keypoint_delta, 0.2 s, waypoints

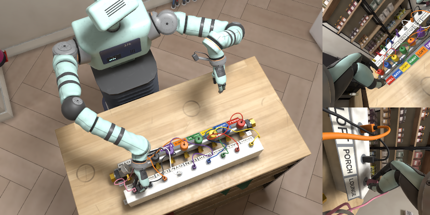R -164 1439 251, -51 77 -38, 58 -2 -81, 5, tips 13 26 105, 13 49 106, 5 38 53. L 174 1294 640, 0 100 0, -36 0 93, 19, tips 13 -17 104, 13 -62 105, 5 -36 62. Base. Camera 1572, -4 92 39, 100 4 0

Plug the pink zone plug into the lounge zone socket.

R497499498508504500502504508t501510497i501491497m500500500 L500500500498500504501500496t500500500i500500500m500500500 B500500500
